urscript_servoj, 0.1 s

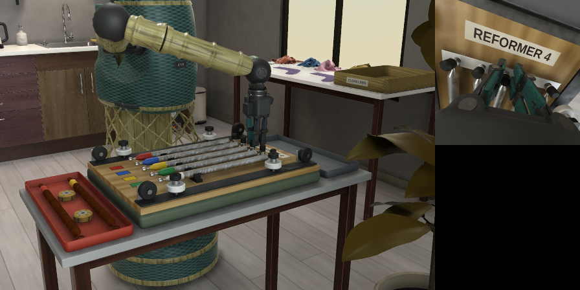R joints 102 31 65 99 -82 -70 -20, 753 -72 103, 0 0 -100, 99 -11 0, 19. Torso joints 584. Base. Camera 1875 -1136 556, -75 60 -29, 62 78 -1
servoj([1.7837, 0.5448, 1.1306, 1.7311, -1.4336, -1.2252, -0.3424])
rq_move(212)
set_torso([0.584])
set_base([0.000, 0.000, 0.0000])

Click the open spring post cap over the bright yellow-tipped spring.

servoj([1.7677, 0.5470, 1.1388, 1.7273, -1.4455, -1.2260, -0.3428])
rq_move(254)
